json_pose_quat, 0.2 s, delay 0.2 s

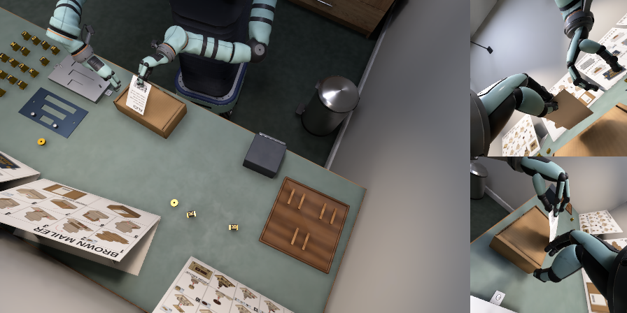R 657 -153 131, 0 0 -100, 33 94 0, 39, tips 13 14 104, 17 65 105, 3 66 105. L 641 -44 163, 79 -20 -59, -57 14 -81, 0, tips 13 -34 104, 18 -41 105, 4 -43 105. Base. Camera 1119 352 1022, -35 -3 -93, -28 96 8
{"right": {"position": [0.657, -0.153, 0.131], "rotation": [0.000, 0.168, 0.986, 0.002], "gripper": 0.039, "thumb": [0.013, 0.014, 0.104], "index": [0.017, 0.065, 0.105], "middle": [0.003, 0.066, 0.105]}, "left": {"position": [0.641, -0.044, 0.163], "rotation": [0.280, -0.547, 0.703, -0.358], "gripper": 0.000, "thumb": [0.013, -0.034, 0.104], "index": [0.018, -0.041, 0.105], "middle": [0.004, -0.043, 0.105]}, "base": [0.000, 0.000, 0.000]}

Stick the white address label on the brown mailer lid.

{"right": {"position": [0.657, -0.152, 0.131], "rotation": [0.001, 0.168, 0.986, 0.002]}, "left": {"position": [0.641, -0.046, 0.160], "rotation": [0.279, -0.547, 0.703, -0.359], "thumb": [0.014, -0.046, 0.099], "index": [0.017, -0.032, 0.101], "middle": [0.004, -0.040, 0.103]}}
